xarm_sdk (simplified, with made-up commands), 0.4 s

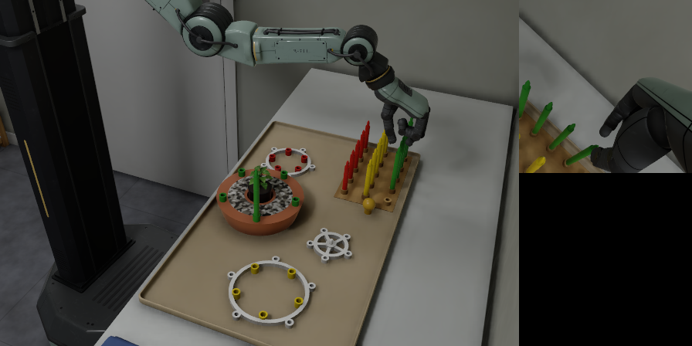R 812 204 172, -1 -1 -100, 96 27 -1, 9, tips 20 37 149, 21 76 151, 8 53 90, -14 49 80. Base. Camera 1055 -924 907, -39 70 -60, 87 49 0
arm.set_servo_cartesian([811.6, 204.2, 171.7, -179.5, 0.2, 105.4])
arm.set_gripper_position(63)
arm.move_thumb(19.8, 36.8, 148.6)
arm.move_index(21.0, 76.1, 150.6)
arm.move_middle(8.2, 52.8, 89.6)
arm.move_ring(-13.5, 48.8, 79.6)
base.move(0.0, 0.0, 0.0)

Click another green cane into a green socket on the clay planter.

arm.set_servo_cartesian([812.2, 202.4, 168.1, -179.8, 0.1, 105.3])
arm.set_gripper_position(64)
arm.move_thumb(20.0, 36.9, 148.6)
arm.move_index(20.9, 76.1, 150.5)
arm.move_middle(8.2, 52.9, 89.0)
arm.move_ring(-13.5, 48.8, 79.7)
base.move(0.2, 0.0, 0.0)
